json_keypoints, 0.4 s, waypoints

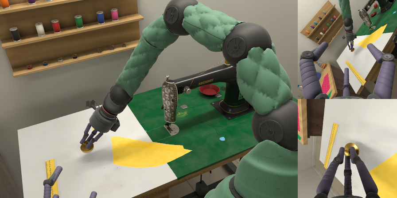R 635 -270 78, 53 34 -78, 13 -94 -32, 17. L 459 27 267, 22 -97 -7, -94 -19 -29, 102. Camera 119 334 793, 32 -75 -58, -93 -35 -6
{"right": {"points": [571.3, -310.0, 171.6, 632.4, -252.0, 84.1, 637.4, -287.1, 72.3]}, "left": {"points": [433.3, 143.6, 276.3, 402.3, 15.4, 249.5, 516.6, 38.3, 285.4]}}

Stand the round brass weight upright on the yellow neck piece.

{"right": {"points": [430.8, -348.3, 176.6, 495.9, -301.3, 86.9, 497.7, -320.6, 80.4]}, "left": {"points": [432.8, 143.6, 276.4, 401.9, 15.4, 249.7, 516.1, 38.4, 285.6]}}
